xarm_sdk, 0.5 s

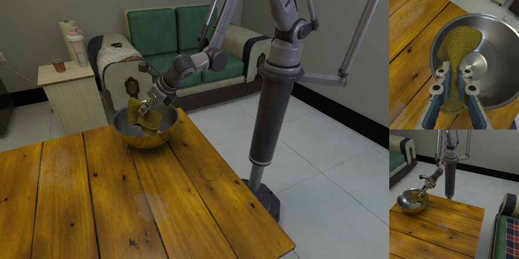R 333 -417 831, -9 -66 -74, -99 14 -1, 9. Camera 888 -43 1227, -76 -27 -60, -33 94 -1
arm.set_servo_cartesian([333.2, -417.3, 830.9, -179.5, -41.9, -98.2])
arm.set_gripper_position(73)

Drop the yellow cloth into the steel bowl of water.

arm.set_servo_cartesian([275.5, -460.6, 796.3, -179.6, -41.3, -112.6])
arm.set_gripper_position(41)
